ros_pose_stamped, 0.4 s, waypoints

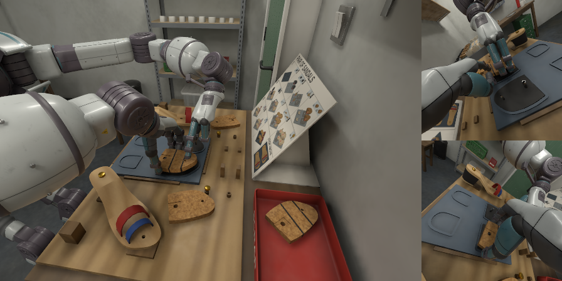R 731 23 61, 6 2 -100, 13 99 2, 77, tips 22 8 153, 29 104 155, 5 106 155. L 816 116 51, -1 -17 -98, -1 98 -17, 0, tips 44 -95 117, 42 -150 143, 8 -50 81. Base. Camera 949 -414 463, -16 79 -59, 98 19 0
right_pose: {position: {x: 0.7310, y: 0.0232, z: 0.0608}, orientation: {x: 0.065, y: 0.997, z: 0.010, w: 0.031}}
right_gripper: {position: 0.0766}
right_thumb: {thumb_x: 0.0220, thumb_y: 0.0081, thumb_z: 0.1535}
right_index: {index_x: 0.0288, index_y: 0.1043, index_z: 0.1547}
right_middle: {middle_x: 0.0054, middle_y: 0.1059, middle_z: 0.1546}
left_pose: {position: {x: 0.8155, y: 0.1159, z: 0.0507}, orientation: {x: 0.005, y: -0.996, z: 0.088, w: 0.007}}
left_gripper: {position: 0.0000}
left_thumb: {thumb_x: 0.0442, thumb_y: -0.0955, thumb_z: 0.1170}
left_index: {index_x: 0.0423, index_y: -0.1503, index_z: 0.1425}
left_middle: {middle_x: 0.0075, middle_y: -0.0498, middle_z: 0.0805}
base: {forward: 0.0000, left: 0.0000, turn_left: 0.000}

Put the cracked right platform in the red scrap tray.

right_pose: {position: {x: 0.7305, y: 0.0241, z: 0.0678}, orientation: {x: 0.060, y: 0.998, z: 0.002, w: -0.017}}
right_gripper: {position: 0.0616}
right_thumb: {thumb_x: 0.0247, thumb_y: 0.0503, thumb_z: 0.1465}
right_index: {index_x: 0.0297, index_y: 0.0761, index_z: 0.1507}
right_middle: {middle_x: 0.0058, middle_y: 0.0901, middle_z: 0.1514}
left_pose: {position: {x: 0.8146, y: 0.1165, z: 0.0281}, orientation: {x: 0.005, y: -1.000, z: 0.029, w: 0.003}}
left_thumb: {thumb_x: 0.0441, thumb_y: -0.0954, thumb_z: 0.1169}
left_index: {index_x: 0.0379, index_y: -0.1160, index_z: 0.1554}
left_middle: {middle_x: 0.0074, middle_y: -0.0490, middle_z: 0.0806}
base: {forward: 0.0000, left: 0.0001, turn_left: 0.000}
